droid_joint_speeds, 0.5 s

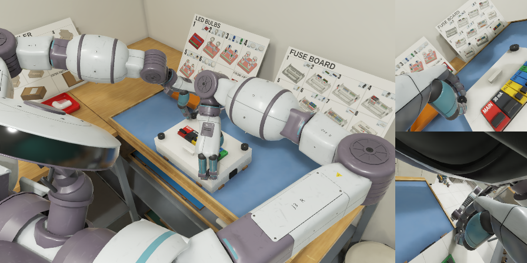R joints 130 36 -90 109 127 -106 -112, 557 -89 94, 0 1 -100, -98 -19 0, 16, tips 22 40 153, 34 77 155, 9 76 154. L joints 150 44 -117 108 81 -44 36, 780 92 96, 1 2 -100, -83 56 0, 16, tips 21 -39 152, 34 -76 154, 9 -75 154. Torso joints 276. Camera -44 -398 824, 66 38 -65, 46 -89 -6

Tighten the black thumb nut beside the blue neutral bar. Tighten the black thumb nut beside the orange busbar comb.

[0.01, 0.18, -0.01, 0.02, 0.10, 0.41, 0.59, 0.99, -0.001, -0.005, 0.001, 0.000, 0.000, 0.000, 0.000, 0.003, -0.001, -0.16, 0.05, 0.18, -0.14, 0.53, 0.03, -1.01, 1.00, 0.001, -0.006, 0.000, -0.002, 0.005, -0.001, 0.001, 0.002, -0.001, 0.000]
